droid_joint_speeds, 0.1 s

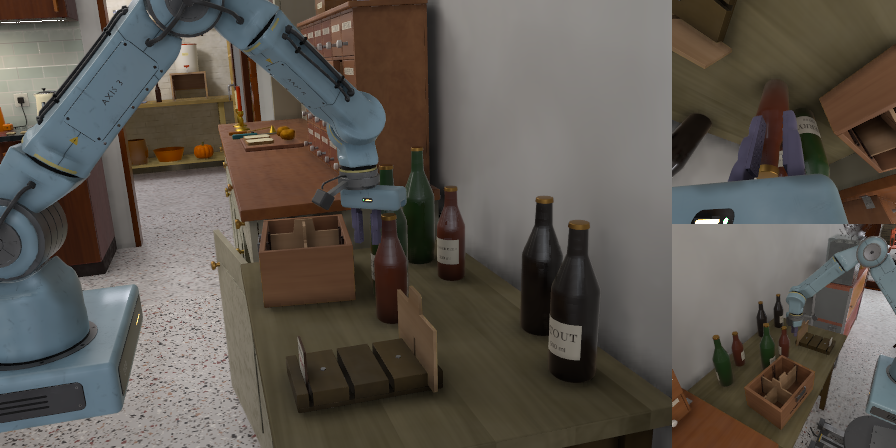R joints 7 37 19 99 -30 54 -43, 582 57 170, 1 0 -100, -75 66 -1, 21. Torso joints 504. Base. Camera 347 -888 467, 19 94 -27, 98 -21 -6

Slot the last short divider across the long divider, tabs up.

[0.62, 0.11, 0.28, -0.11, -0.26, 0.11, -1.54, 0.71, 0.000, 0.000, 0.000, 0.00]
